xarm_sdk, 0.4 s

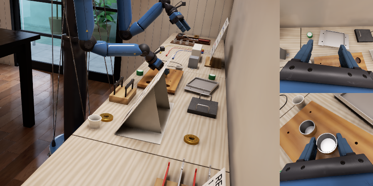R 441 156 68, 40 65 -64, 85 -52 0, 54. L 497 314 321, 76 -6 -64, -8 -100 0, 70. Base. Camera 976 -1450 603, -36 85 -38, 90 43 10
right.set_servo_cartesian([440.5, 156.0, 68.0, 179.6, -49.9, 58.9])
right.set_gripper_position(492)
left.set_servo_cartesian([496.9, 314.1, 321.1, -179.9, -49.9, -4.5])
left.set_gripper_position(637)
base.move(0.0, 0.0, 0.0)

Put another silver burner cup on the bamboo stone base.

right.set_servo_cartesian([441.0, 156.2, 58.8, 179.6, -49.9, 58.9])
right.set_gripper_position(402)
left.set_servo_cartesian([496.7, 314.1, 321.2, -179.9, -49.9, -4.5])
